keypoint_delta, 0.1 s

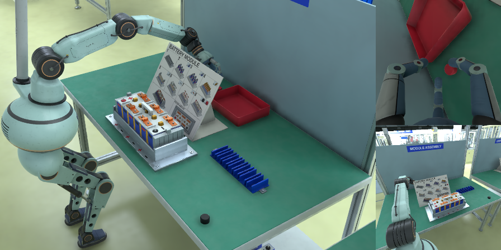R 144 1079 2010, 57 63 -53, -45 77 45, 48, tips 0 -32 146, 28 16 147, -28 16 146. Base. Camera 1153, 0 56 83, 100 0 0

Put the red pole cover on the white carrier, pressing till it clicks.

R503524507501501503504495497t500500500i500500500m500500500 B500500500
